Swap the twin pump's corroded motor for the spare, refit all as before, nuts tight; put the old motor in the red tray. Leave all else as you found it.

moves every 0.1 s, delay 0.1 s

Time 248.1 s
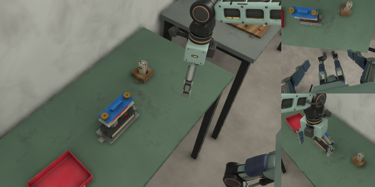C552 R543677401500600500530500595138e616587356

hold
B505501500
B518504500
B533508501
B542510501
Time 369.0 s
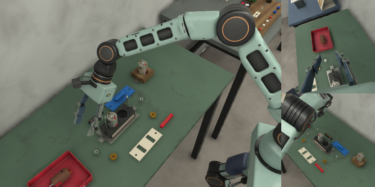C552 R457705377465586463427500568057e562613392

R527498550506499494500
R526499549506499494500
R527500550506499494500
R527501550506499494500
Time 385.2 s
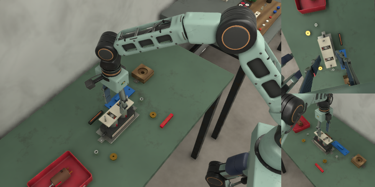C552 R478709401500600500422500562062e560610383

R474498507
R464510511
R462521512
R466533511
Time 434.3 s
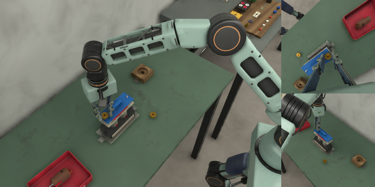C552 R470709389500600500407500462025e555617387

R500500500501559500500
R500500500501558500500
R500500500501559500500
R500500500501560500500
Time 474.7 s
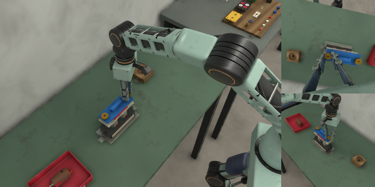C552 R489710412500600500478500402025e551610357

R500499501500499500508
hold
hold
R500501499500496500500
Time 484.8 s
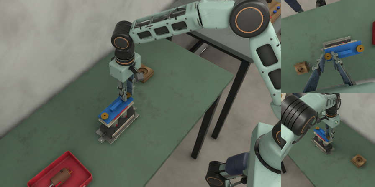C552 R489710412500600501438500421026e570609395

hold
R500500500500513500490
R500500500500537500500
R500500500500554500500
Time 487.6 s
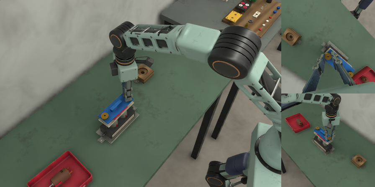C552 R489710412500600500520500402025e553609360

R500499501500522500500
hold
hold
R500499501500499499510
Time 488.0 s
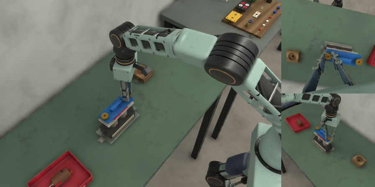C552 R489710412500600500478500402025e551610358

R500499501500499499508
hold
R501499500500500500500
R501500499500496500500
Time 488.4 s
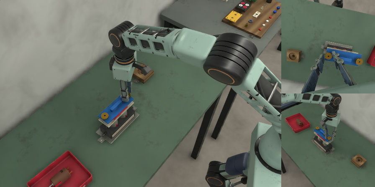C552 R489710413500600500479500402033e551611358

R500501499500476500500
R500501500500454500500
R500500501500444500500
R500500500500443500500
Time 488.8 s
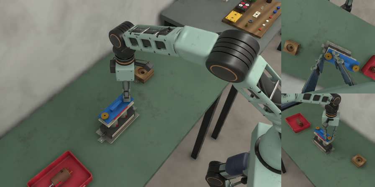C552 R489710412500600500514500401033e553609360

R500500500500443500500
R500500499499443499500
R500500500499443499500
R500500500500443500500
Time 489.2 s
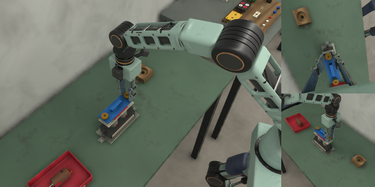C552 R489710412500600500584500446033e556607366

R500500500500442500500
R500500499499442500500
R500500500499443500500
R500500500500443500500
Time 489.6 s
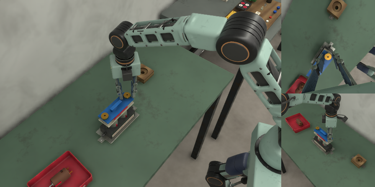C552 R489710412500600500595500530033e559606371

R500500500500443500500
R500500500500443500500
R500500500500443500500
R500500500499443499500
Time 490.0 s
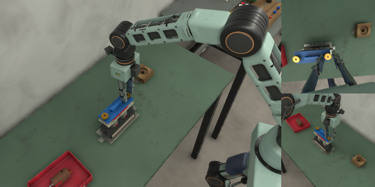C552 R489710412500600501538500592033e562606376

R500501500499443499500
R500501500500444500500
R500500499500444500500
R500500499500442500500
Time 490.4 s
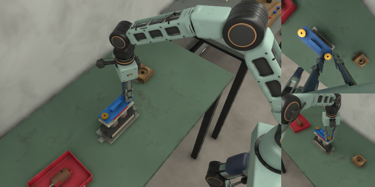C552 R489710412500600500455500589033e564606382

R500500500499443500500
R500500500499443500500
R500500500500443500500
R500501500500443500500
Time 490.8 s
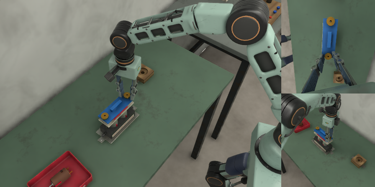C552 R489710412500600500403500523033e566607388

R500500500500443500500
R500500500499443500500
R500500500499443500500
R500500500500447500485
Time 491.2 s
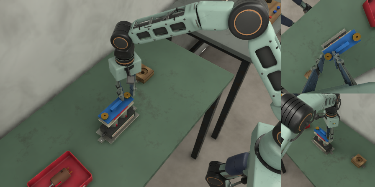C552 R489710412500600500419500441033e569609393

R500500500500467500500
R500500500500488500500
R500500500
hold
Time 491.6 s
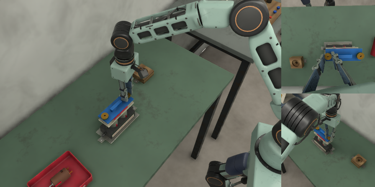C552 R489710412500600500459500409026e570610397

hold
R500500500500504500490
R500500500500524500500
R500500500500546500500
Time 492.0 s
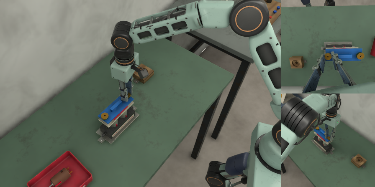C552 R489710412500600500457500410025e570610397

R500500500500556500500
R500500500500557500500
R500500500501558500500
R500500500501558500500
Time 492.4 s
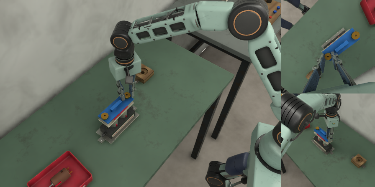C552 R489710412500600500406500465025e568608391

R500500500501557500500
R500500501501557500500
R500500501501557500500
R500500501501558500500
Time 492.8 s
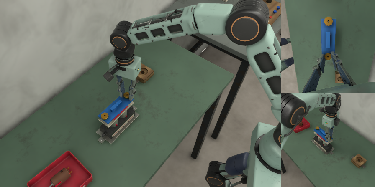C552 R489710412500600500413500548025e566607386

R500500501501558500500
R500500501501557500500
R500500501501557500500
R500500501501557500500
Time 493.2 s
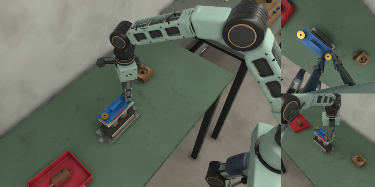C552 R489710412500600500481500598025e563606380

R500500501501558500500
R500500501501558500500
R500500501501557500500
R500500501501557499500
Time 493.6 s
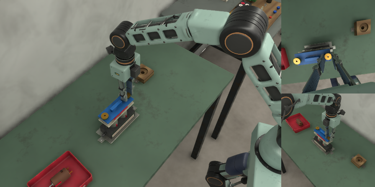C552 R489710412500600499563501578025e561606375

R500500501501557499500
R500500501501558499500
R500500501501558499500
R500500501501558499500
